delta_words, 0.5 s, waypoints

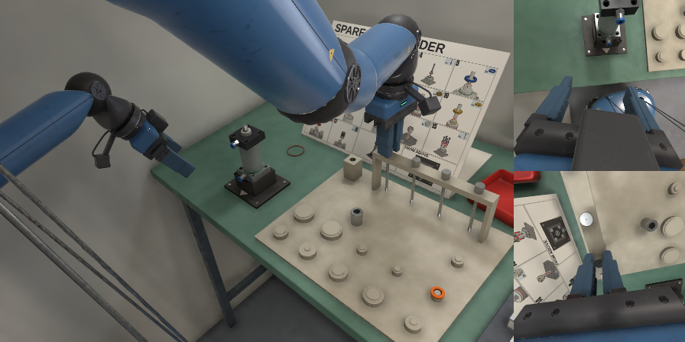R 188 501 664, 0 100 0, -78 0 -62, 15. L -237 476 679, 45 86 22, 45 0 -89, 80. Base. Camera 1431, -10 61 78, 99 15 0

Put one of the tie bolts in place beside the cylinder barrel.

R left 10 up 125 away 4 ccw 2 close 6 L right 0 B500500500
